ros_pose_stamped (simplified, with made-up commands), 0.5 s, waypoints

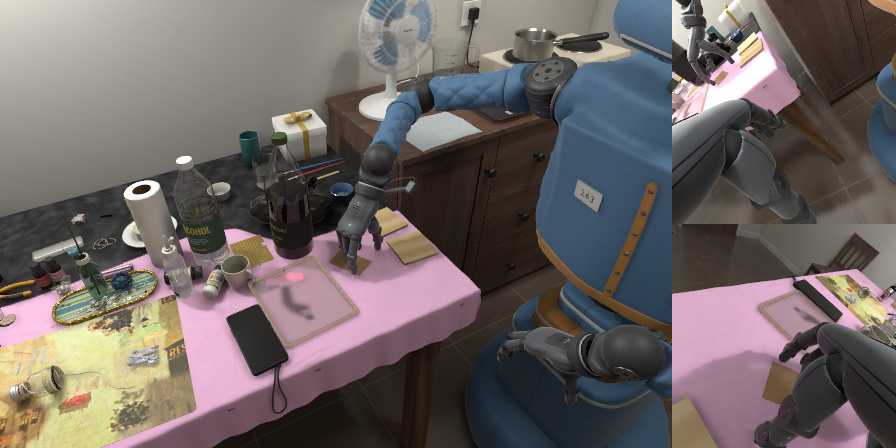R 560 -269 20, -4 10 -99, 94 35 0, 55, tips 18 -4 122, 28 91 125, 6 44 75, -13 40 66. L 419 131 -1, 0 0 -100, -9 100 0, 96, tips 17 13 122, 29 -106 123, 6 -107 125, -18 -107 121. Camera 921 401 720, -32 -72 -62, -90 44 -5
right_pose: {position: {x: 0.5595, y: -0.2689, z: 0.0198}, orientation: {x: -0.568, y: -0.821, z: -0.032, w: 0.045}}
right_gripper: {position: 0.0546}
right_thumb: {thumb_x: 0.0180, thumb_y: -0.0038, thumb_z: 0.1220}
right_index: {index_x: 0.0276, index_y: 0.0906, index_z: 0.1248}
right_middle: {middle_x: 0.0056, middle_y: 0.0439, middle_z: 0.0747}
right_ring: {ring_x: -0.0131, ring_y: 0.0401, ring_z: 0.0665}
left_pose: {position: {x: 0.4192, y: 0.1311, z: -0.0013}, orientation: {x: 0.043, y: -0.999, z: 0.001, w: 0.001}}
left_gripper: {position: 0.0960}
left_thumb: {thumb_x: 0.0169, thumb_y: 0.0126, thumb_z: 0.1220}
left_index: {index_x: 0.0291, index_y: -0.1060, index_z: 0.1235}
left_middle: {middle_x: 0.0056, middle_y: -0.1069, middle_z: 0.1246}
left_ring: {ring_x: -0.0180, ring_y: -0.1070, ring_z: 0.1210}

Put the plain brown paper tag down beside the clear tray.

right_pose: {position: {x: 0.5596, y: -0.2692, z: 0.1010}, orientation: {x: -0.568, y: -0.821, z: -0.032, w: 0.044}}
right_gripper: {position: 0.0483}
right_thumb: {thumb_x: 0.0174, thumb_y: 0.0023, thumb_z: 0.1231}
right_index: {index_x: 0.0276, index_y: 0.0895, index_z: 0.1250}
right_middle: {middle_x: 0.0056, middle_y: 0.0440, middle_z: 0.0742}
right_ring: {ring_x: -0.0134, ring_y: 0.0399, ring_z: 0.0658}
left_pose: {position: {x: 0.4190, y: 0.1314, z: -0.0011}, orientation: {x: 0.044, y: -0.999, z: 0.001, w: 0.000}}
